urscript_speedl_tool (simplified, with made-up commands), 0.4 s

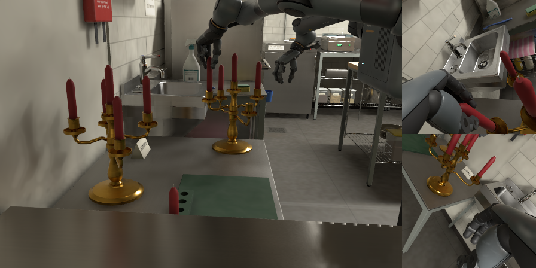R 383 255 1658, 0 100 1, -94 1 -35, 29, tips 17 24 123, 26 70 124, 6 70 124, -13 40 67. L 35 152 1331, 0 100 3, 58 2 -81, 12, tips 16 -32 123, 25 -60 125, 6 -61 125, -14 -43 56. Base. Camera 1280, 0 30 95, 100 -1 0

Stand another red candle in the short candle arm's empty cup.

right: speedl(in_tool([0.000, 0.000, 0.000, 0.00, 0.00, 0.00]), a=5)
right: rq_move(177)
right: set_thumb([0.000, 0.000, 0.000])
right: set_index([0.000, 0.000, 0.000])
right: set_middle([0.000, 0.000, 0.000])
right: set_ring([0.000, 0.000, 0.000])
left: speedl(in_tool([0.000, 0.000, 0.013, 0.00, 0.00, 0.00]), a=5)
left: rq_move(255)
left: set_thumb([0.000, 0.000, 0.000])
left: set_index([0.000, 0.000, 0.000])
left: set_middle([0.000, 0.000, 0.000])
left: set_ring([0.000, 0.000, 0.000])
set_base([0.000, 0.000, 0.000])
